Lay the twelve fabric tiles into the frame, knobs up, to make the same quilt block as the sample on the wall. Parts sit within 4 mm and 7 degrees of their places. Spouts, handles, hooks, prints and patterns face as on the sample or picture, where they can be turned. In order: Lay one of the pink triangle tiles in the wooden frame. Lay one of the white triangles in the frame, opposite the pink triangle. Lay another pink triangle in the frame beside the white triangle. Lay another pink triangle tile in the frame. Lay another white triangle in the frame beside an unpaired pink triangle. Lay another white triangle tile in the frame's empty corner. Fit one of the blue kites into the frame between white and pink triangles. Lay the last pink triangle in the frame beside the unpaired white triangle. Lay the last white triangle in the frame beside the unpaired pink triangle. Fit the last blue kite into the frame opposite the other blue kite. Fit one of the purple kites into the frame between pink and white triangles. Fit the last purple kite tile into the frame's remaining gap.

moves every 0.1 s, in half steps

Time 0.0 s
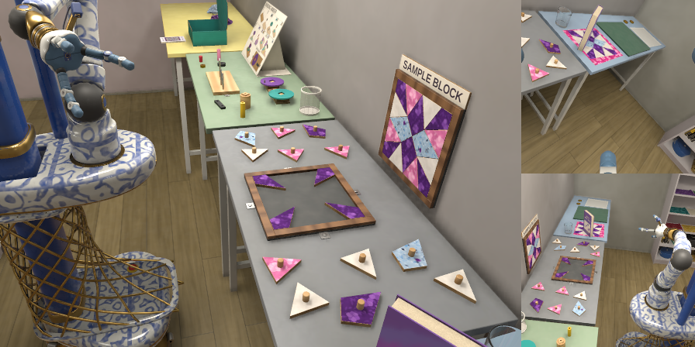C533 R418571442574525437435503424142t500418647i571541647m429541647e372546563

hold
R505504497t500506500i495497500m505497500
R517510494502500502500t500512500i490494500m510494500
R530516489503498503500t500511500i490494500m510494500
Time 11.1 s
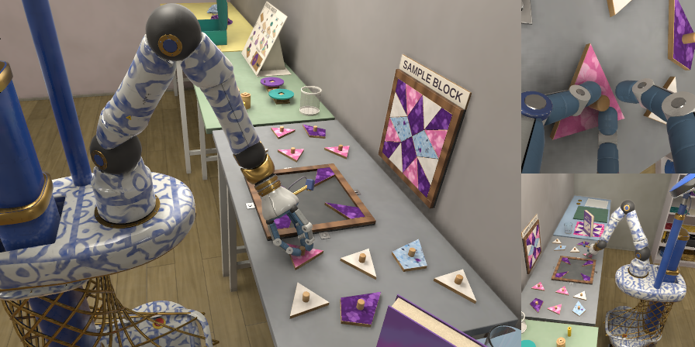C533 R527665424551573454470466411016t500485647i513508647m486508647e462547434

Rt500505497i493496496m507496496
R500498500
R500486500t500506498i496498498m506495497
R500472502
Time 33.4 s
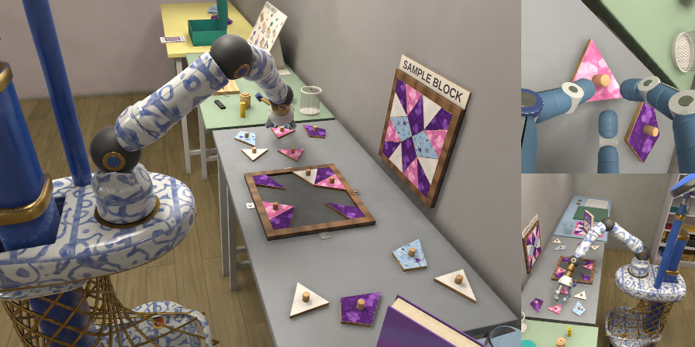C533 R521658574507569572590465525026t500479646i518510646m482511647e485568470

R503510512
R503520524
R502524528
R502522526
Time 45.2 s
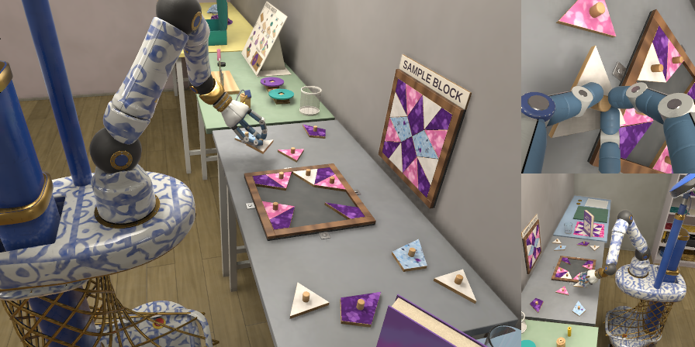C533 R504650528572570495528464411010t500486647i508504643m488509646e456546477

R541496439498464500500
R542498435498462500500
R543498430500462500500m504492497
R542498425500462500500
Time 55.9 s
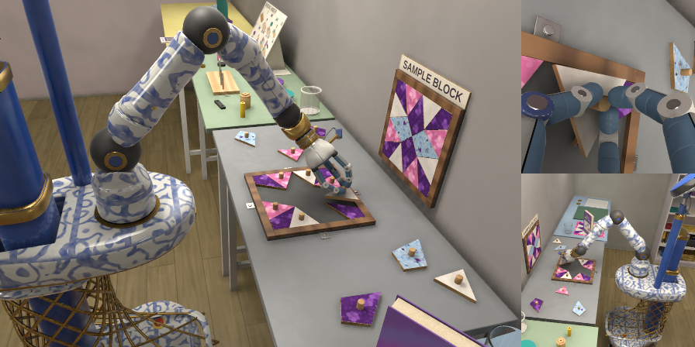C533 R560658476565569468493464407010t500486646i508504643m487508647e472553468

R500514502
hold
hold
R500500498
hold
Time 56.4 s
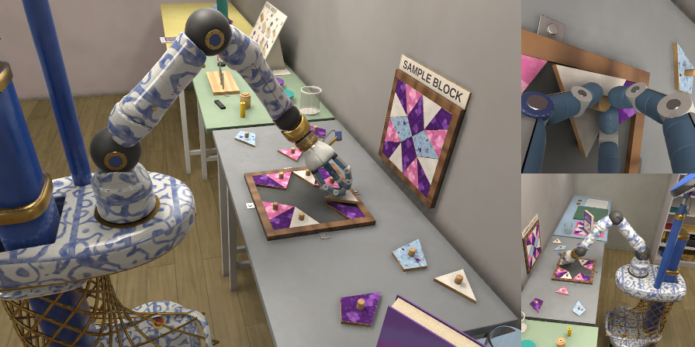C533 R560660476565569468493464407010t500486646i508504643m487508647e473554468

R500502500498502500500
R502504501494506499500
R503510503494506499500
R500514502496504501500
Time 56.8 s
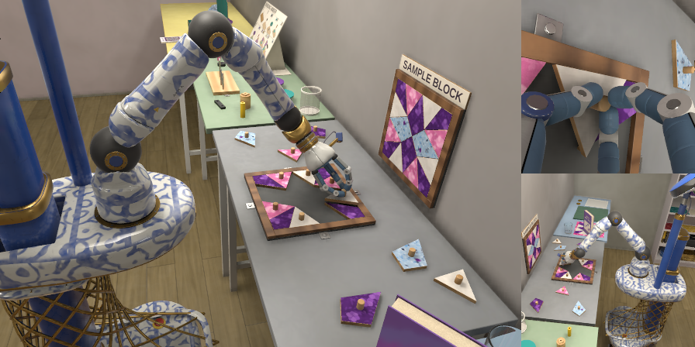C533 R560661476564568464490461409010t500486646i508504643m487508647e475556470

R500512500
R501510498
R501508498
R503504495
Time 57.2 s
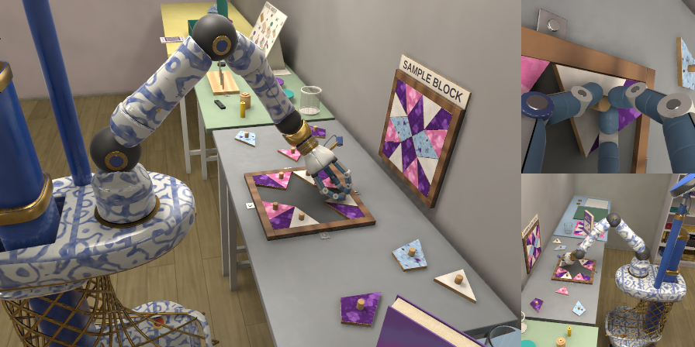C533 R560663476563568463490460409010t500486646i508504643m487508647e476558471

R503502495
hold
hold
R501502498t500505498m505494497
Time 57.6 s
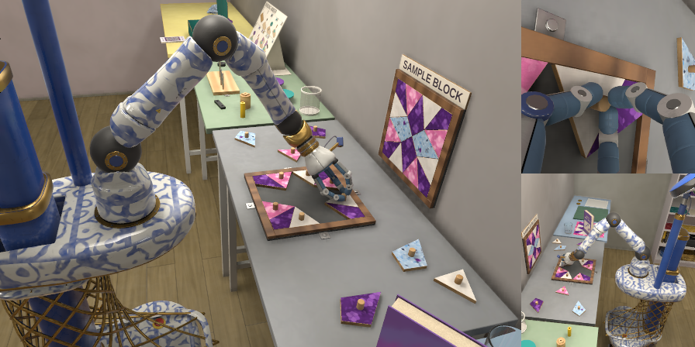C533 R561664476563568463490460409010t500486646i508504643m487508647e476558471

Rt500502499m502497499
Rt500499500m499500500
R501498498t500499500i501501500m499501500
R502490500t500499500i502501500m498501500
R501476498t500498500i503502500m498501500
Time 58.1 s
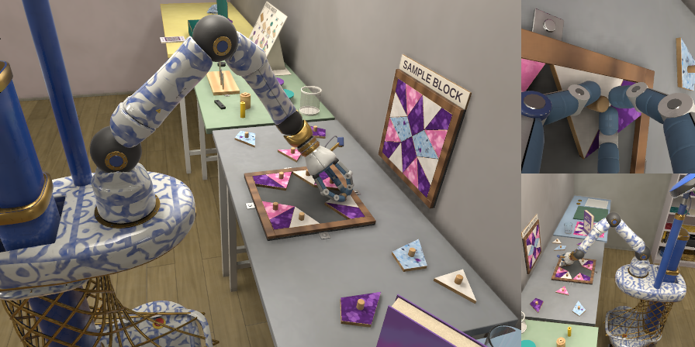C533 R561663475563568463490460409013t500484647i509505643m485509647e476558470

R504462489t500495500i505503501m496502500
R507456478500498500500i506504502
R518460455500496500500i506504503
R528470434502494500500i505503502
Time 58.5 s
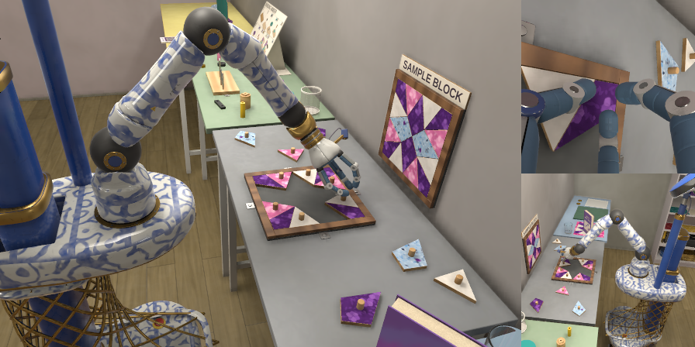C533 R563654470564568464491460409024t500479647i515509645m482511647e472553466

R534484418502490500500
R538492407502488500500i502501501
R538498405502488501500
R538498407502488501500
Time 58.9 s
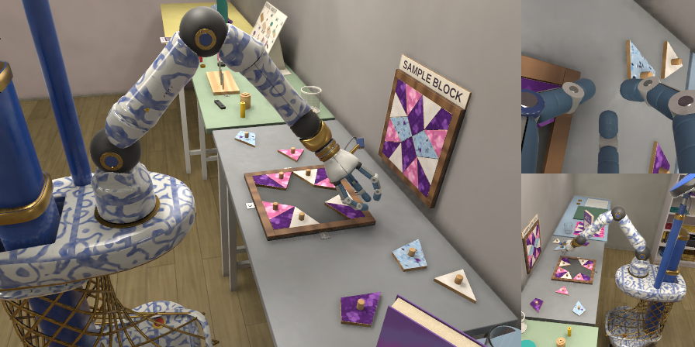C533 R571652451566569471499462408027t500479647i518510647m481511647e472552456

R535500412502488500500
R533502421502490500500
R532504433502492500500
R528508444502494500500
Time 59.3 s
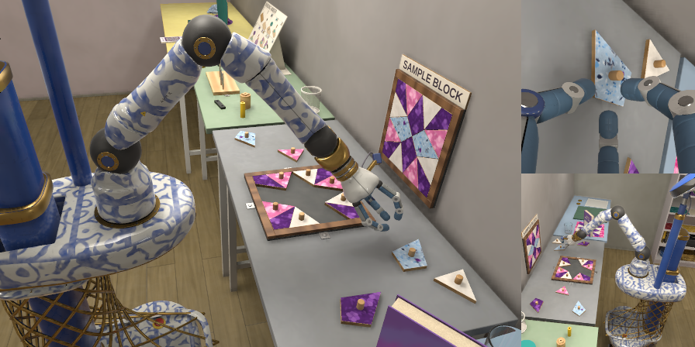C533 R579653433568570477506463407027t500479647i518511647m481511647e475554448

R525514459
R523520474500498500500
R519518485
R513514493
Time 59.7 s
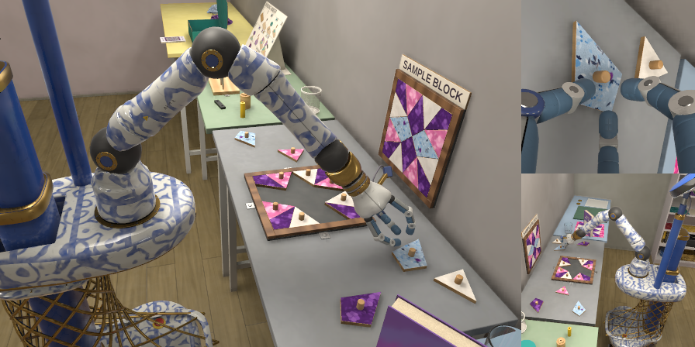C533 R584657427568570478508464407027t500479647i518511647m481511647e480559445

R506508499
hold
hold
hold
hold
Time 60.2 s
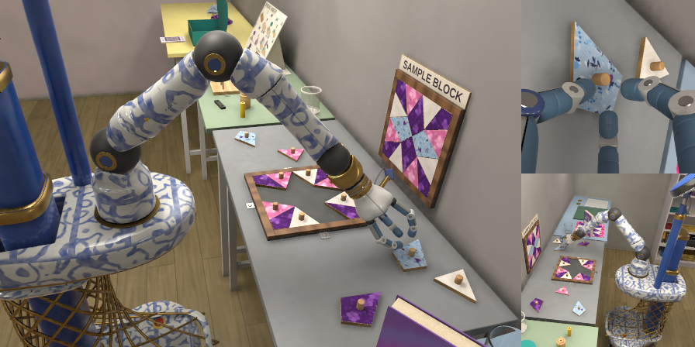C533 R584658426568570478508464407027t500479647i518511647m481511647e481560444

R512510497
R523520495
R527524494
R527522492
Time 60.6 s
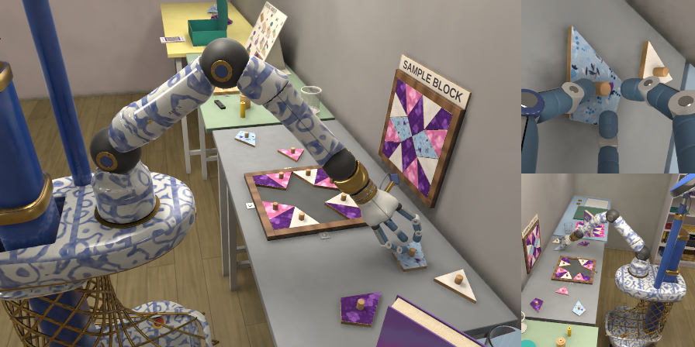C533 R588662425568570478508464407027t500479647i518511647m481511647e484564445

R523520493
R518514496e512518489
R509506496e506510488
R501502498e501504496
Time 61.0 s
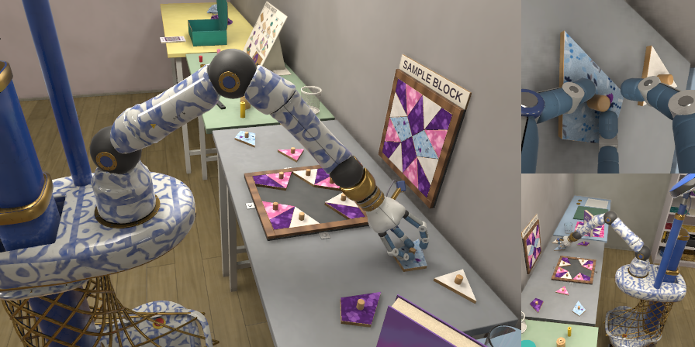C533 R592665424568570478507464407027t500479647i518511647m481511647e487568443

Re500500498
Rt500503500i497498500m503498500
Rt500505500i495497500m505497500
Rt500505500m505497500
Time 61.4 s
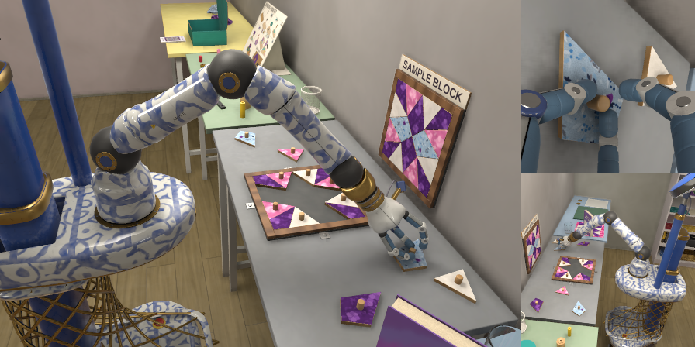C533 R592665424568570478508464407021t500481647i516509647m484510647e487568443

Rt500502499i498499499m503498499
Rt500505498i493496497m507496497
Rt500506498i493496497m508495496
R500496500t500506498
